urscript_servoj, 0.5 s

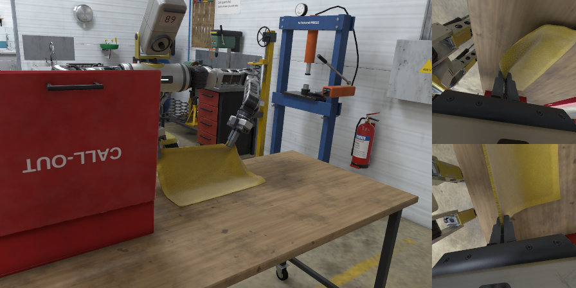R joints 98 43 -112 133 -97 64 -1, 300 -100 136, 0 17 -98, 100 2 0, 3. L joints 76 92 -96 130 104 -57 -61, 287 254 136, 1 -50 -87, 100 2 0, 5. Torso joints 447. Base. Camera 1470 -650 573, -78 55 -28, 56 83 5
servoj([1.7092, 0.7517, -1.9604, 2.3210, -1.6992, 1.1116, -0.0211]) # right
rq_move(248) # right
servoj([1.3341, 1.6021, -1.6761, 2.2676, 1.8190, -0.9965, -1.0563]) # left
rq_move(244) # left
set_torso([0.447])
set_base([0.000, 0.000, 0.0000])

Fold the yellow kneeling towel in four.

servoj([1.7037, 0.7553, -1.9735, 2.3645, -1.7348, 1.1073, 0.0288]) # right
rq_move(255) # right
servoj([1.3167, 1.6536, -1.6878, 2.3189, 1.7984, -0.9796, -1.0573]) # left
rq_move(255) # left
set_torso([0.448])
set_base([0.000, 0.000, -0.0003])
